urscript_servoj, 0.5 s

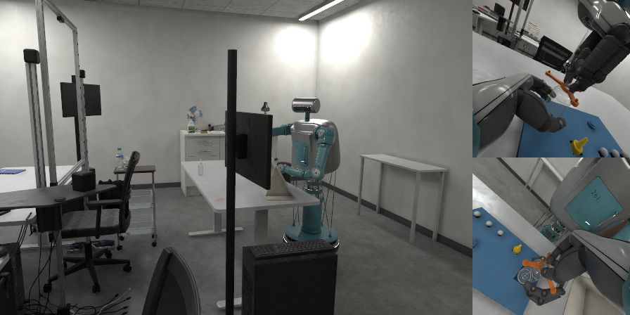R joints 92 13 -88 61 113 -107 -122, 486 -99 125, 1 0 -100, -99 13 -1, 4, tips 15 32 124, 16 58 124, 7 44 68. L joints 25 13 -51 98 -1 -24 99, 488 -99 58, 13 -93 -34, -99 -14 0, 47, tips 15 -16 124, 24 -78 125, 6 -78 125. Torso joints 239. Base. Camera 1636 2289 626, -37 -91 -17, -93 37 1
servoj([1.6072, 0.2354, -1.5300, 1.0645, 1.9749, -1.8648, -2.1216]) # right
rq_move(245) # right
set_thumb([0.015, 0.032, 0.124]) # right
set_index([0.016, 0.058, 0.124]) # right
set_middle([0.007, 0.044, 0.068]) # right
servoj([0.4334, 0.2243, -0.8830, 1.7162, -0.0184, -0.4229, 1.7195]) # left
rq_move(129) # left
set_thumb([0.015, -0.016, 0.124]) # left
set_index([0.024, -0.078, 0.125]) # left
set_middle([0.006, -0.078, 0.125]) # left
set_torso([0.239])
set_base([0.000, 0.000, 0.0000])

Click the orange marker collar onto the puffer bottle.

servoj([1.6067, 0.2408, -1.5250, 1.0740, 1.9721, -1.8656, -2.1152]) # right
rq_move(255) # right
set_thumb([0.016, 0.039, 0.122]) # right
set_index([0.017, 0.054, 0.123]) # right
set_middle([0.007, 0.045, 0.063]) # right
servoj([0.4339, 0.2244, -0.8830, 1.7177, -0.0182, -0.4246, 1.7194]) # left
rq_move(128) # left
set_thumb([0.015, -0.015, 0.124]) # left
